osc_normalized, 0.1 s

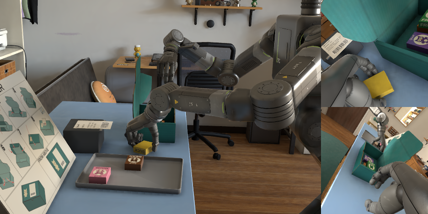R 462 -254 988, 4 24 -97, 16 96 25, 32, tips 15 24 124, 23 70 125, 6 70 125, -10 40 66, -21 39 59. L 532 169 878, -10 -19 -98, -88 48 0, 53, tips 15 -13 124, 24 -81 126, 7 -81 125, -10 -40 66, -21 -39 59. Base. Camera 456 1342 1341, 2 -96 -27, -100 -3 3

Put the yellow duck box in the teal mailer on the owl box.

[0.000, 0.000, 0.000, 0.000, 0.000, 0.000, 0.34, 0.000, 0.000, 0.000, 0.000, 0.000, 0.000, 0.000, 0.000, 0.000, 0.000, 0.000, 0.000, 0.000, 0.000, 0.000, 0.000, 0.000, 0.000, 0.000, 0.000, 0.000, 0.08, 0.000, -0.007, 0.000, 0.000, 0.008, 0.000, 0.000, 0.008, 0.000, 0.000, 0.000, 0.000, 0.000, 0.000, 0.000, 0.000, 0.000, 0.000]
